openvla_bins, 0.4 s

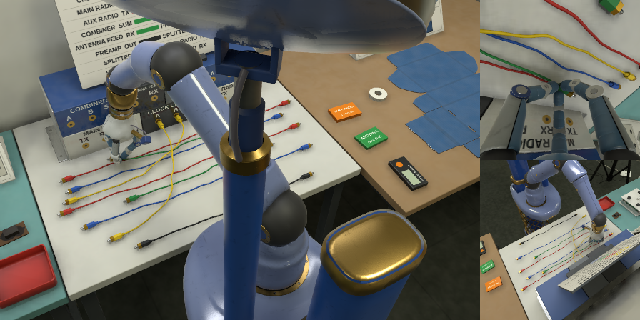R -333 -11 1348, -20 73 66, -89 15 -43, 7, tips 0 -12 144, 10 4 145, -11 3 145. Base. Camera 1024, 2 -68 -73

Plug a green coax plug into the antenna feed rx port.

148 112 115 129 169 165 0 128 131 127 125 126 126 130 127 126 128 128 128
